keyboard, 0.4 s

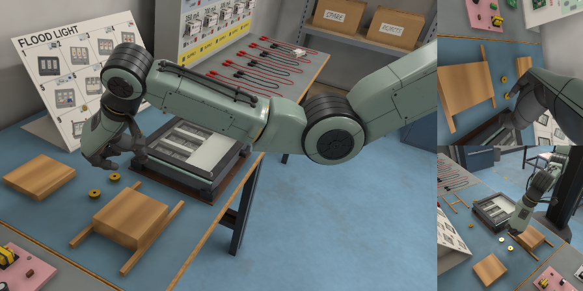R -140 481 598, 36 83 43, -92 40 0, 31, tips 20 20 149, 20 87 150, 8 52 90, -13 48 80. Base. Camera 576, 7 57 82, 99 -13 0

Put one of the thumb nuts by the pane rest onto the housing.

> a41 f6 s7 k10 e17 j16 x5 thumb 0 0 -1 index 0 -2 0 ring 0 0 1
